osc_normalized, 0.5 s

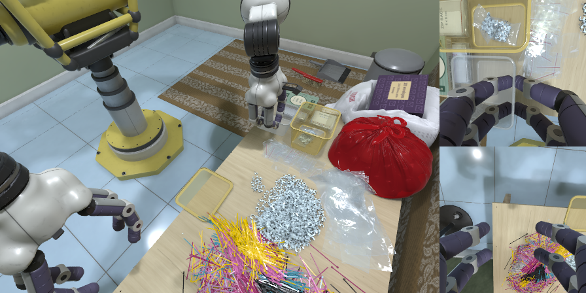R 786 -451 606, 17 3 -98, -14 99 0, 88, tips 30 -57 234, 29 57 235, -29 57 235, -29 -57 235. L 809 209 488, 8 18 -98, 13 -98 -17, 0, tips 30 11 233, 29 -10 233, -29 -10 233, -29 10 233. Camera 1078 -365 1080, -45 46 -77, 78 63 -7

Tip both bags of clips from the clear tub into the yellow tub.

[-0.002, -0.001, 0.000, 0.000, 0.000, -0.001, 0.12, 0.000, 0.000, 0.000, 0.000, 0.000, 0.000, 0.000, 0.000, 0.000, 0.000, 0.000, 0.000, 0.065, 0.029, -0.093, 0.019, 0.008, 0.003, 1.00, 0.000, 0.000, 0.000, 0.000, 0.000, 0.000, 0.000, 0.000, 0.000, 0.000, 0.000, 0.000]
